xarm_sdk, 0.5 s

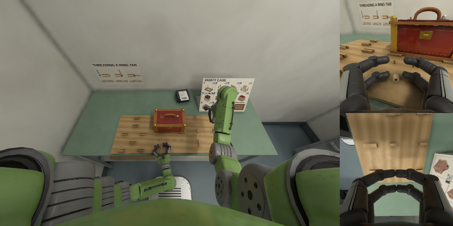R 515 -299 187, 0 0 -100, 100 1 0, 0, tips 19 -8 129, 18 5 128, -18 7 128, -18 -7 128. L 381 68 44, 96 25 -11, 25 -97 0, 27, tips 18 21 130, 18 -21 131, -18 -21 130, -18 21 131. Base. Head 0 56. Camera 104 -1 874, 56 0 -83, 0 -100 0
right.set_servo_cartesian([515.1, -299.1, 187.1, -179.9, 0.1, 90.4])
right.set_gripper_position(0)
right.move_thumb(18.8, -8.4, 129.0)
right.move_index(18.4, 5.1, 128.4)
right.move_middle(-18.4, 6.5, 128.4)
right.move_ring(-18.4, -6.9, 128.4)
left.set_servo_cartesian([381.3, 68.3, 43.8, -179.0, -83.6, 13.6])
left.set_gripper_position(180)
left.move_thumb(18.2, 21.3, 130.4)
left.move_index(18.4, -21.4, 131.0)
left.move_middle(-18.4, -20.9, 130.2)
left.move_ring(-18.4, 20.7, 130.8)
base.move(0.0, 0.0, 0.0)
head.move(0.0, 56.0)

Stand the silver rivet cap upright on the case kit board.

right.set_servo_cartesian([515.0, -298.7, 187.3, -179.9, 0.0, 90.4])
right.move_thumb(18.8, 3.2, 121.5)
right.move_index(18.4, -10.9, 117.2)
right.move_middle(-18.4, -10.0, 117.3)
right.move_ring(-18.4, 9.6, 117.4)
left.set_servo_cartesian([383.1, 69.7, 43.6, -179.8, -57.9, 14.9])
left.set_gripper_position(179)
left.move_thumb(18.2, 21.2, 130.4)
left.move_index(18.4, -21.6, 131.1)
left.move_middle(-18.4, -21.1, 130.1)
left.move_ring(-18.4, 21.0, 131.0)
base.move(-0.1, -0.1, 0.0)
head.move(0.2, 56.0)
